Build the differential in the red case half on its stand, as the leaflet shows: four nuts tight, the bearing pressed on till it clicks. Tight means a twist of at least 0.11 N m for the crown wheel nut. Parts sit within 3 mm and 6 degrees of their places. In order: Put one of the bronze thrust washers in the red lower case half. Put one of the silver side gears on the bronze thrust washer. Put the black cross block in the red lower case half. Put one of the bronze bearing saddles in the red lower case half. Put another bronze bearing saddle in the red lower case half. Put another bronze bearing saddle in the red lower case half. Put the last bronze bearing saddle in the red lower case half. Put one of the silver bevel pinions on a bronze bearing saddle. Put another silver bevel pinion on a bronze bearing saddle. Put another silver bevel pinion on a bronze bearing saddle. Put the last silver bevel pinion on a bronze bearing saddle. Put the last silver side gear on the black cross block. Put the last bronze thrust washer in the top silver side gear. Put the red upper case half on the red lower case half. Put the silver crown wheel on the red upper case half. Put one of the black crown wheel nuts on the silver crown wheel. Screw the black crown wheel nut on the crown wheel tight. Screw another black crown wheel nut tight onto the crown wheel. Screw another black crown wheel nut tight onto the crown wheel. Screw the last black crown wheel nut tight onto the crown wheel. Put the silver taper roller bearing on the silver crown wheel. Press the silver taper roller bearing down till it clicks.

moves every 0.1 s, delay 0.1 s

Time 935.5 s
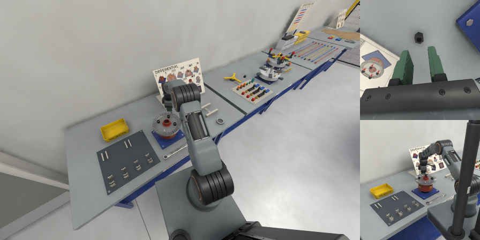C551 R482663408500600499494499400029e506574337

hold
hold
R503502499
R505505499
R505511500
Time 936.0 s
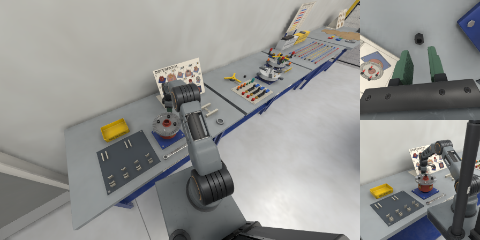C551 R483664407500600500494500400029e506574337

R503518500
R502521500
R501520500
R500513500
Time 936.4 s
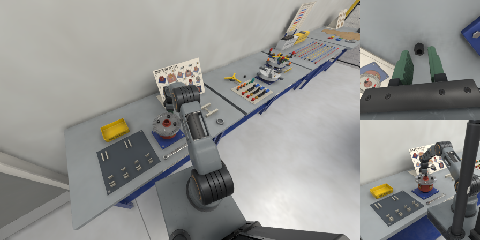C551 R484671407500600499494500400029e506577339

R500507500
R500502500
hold
hold
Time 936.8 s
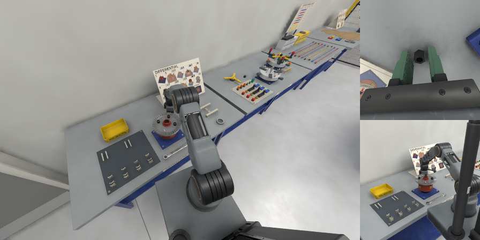C551 R484675407500600500494500400029e506579340

R500500500500500501472
hold
hold
hold
hold
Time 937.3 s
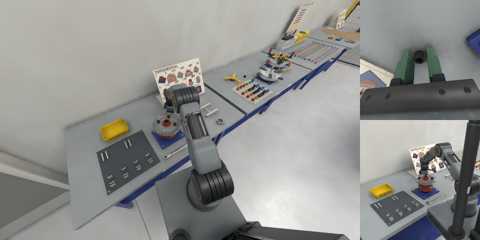C551 R484675407499600500494500400025e506579340

hold
hold
R500498500
R500494500
R500486500
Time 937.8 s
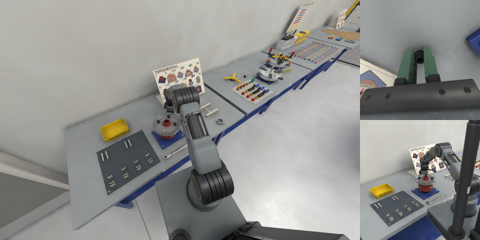C551 R484675407499600500494500400016e506579340

R500477500
R500467498500499500500
R500459495500496500500
R499456486500489499500
